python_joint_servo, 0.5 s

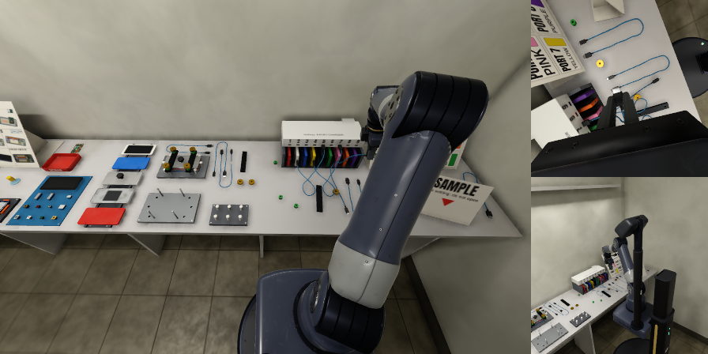R joints 21 43 69 -11 67 84, 546 -232 996, -3 -19 -98, -98 19 -1, 15. Torso joints 523. Base. Head 0 52. Camera 17 153 1541, 61 0 -79, 0 -100 0
arm.servo_j([0.370, 0.745, 1.196, -0.200, 1.166, 1.472])
arm.gripper.move(0.015)
torso.move(0.523)
base.move(0.000, 0.000, 0.000)
head.move(0.000, 0.909)

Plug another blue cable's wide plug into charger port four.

arm.servo_j([0.330, 0.579, 1.125, -0.170, 1.161, 0.578])
arm.gripper.move(0.000)
head.move(-0.003, 0.906)
